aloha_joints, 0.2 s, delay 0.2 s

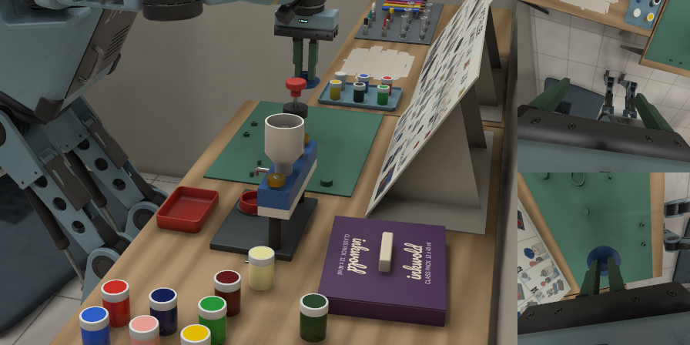R joints 125 31 -95 95 -84 88 156, 529 -133 143, 0 1 -100, -100 4 0, 14. L joints 153 54 -84 119 127 -108 73, 353 238 357, 0 0 -100, 0 -100 0, 110. Torso joints 391. Camera 849 -1649 703, -23 86 -45, 96 26 1
[2.674, 0.943, -1.463, 2.084, 2.208, -1.889, 1.268, 1.00, 2.189, 0.537, -1.660, 1.657, -1.460, 1.532, 2.724, 0.13, 0.391]

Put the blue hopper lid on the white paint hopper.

[2.675, 0.942, -1.463, 2.083, 2.209, -1.890, 1.268, 1.00, 2.292, 0.703, -1.639, 1.629, -1.387, 1.641, 2.538, 0.09, 0.391]
